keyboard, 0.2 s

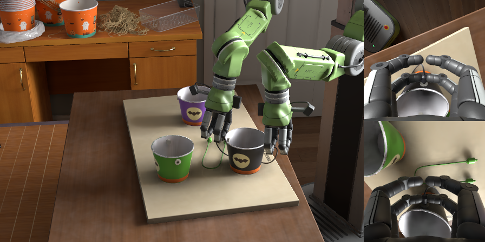R 74 838 1405, -16 97 -16, 34 21 92, 3, tips 18 -9 131, 18 9 130, -18 11 131, -18 -11 131. L 242 837 1343, 9 100 -3, -31 0 -95, 3, tips 19 9 130, 18 -9 131, -18 -11 130, -18 11 130. Base. Camera 924, -1 49 87, 100 1 0

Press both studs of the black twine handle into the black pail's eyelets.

R> d2 f1 L> a2 w1 x1
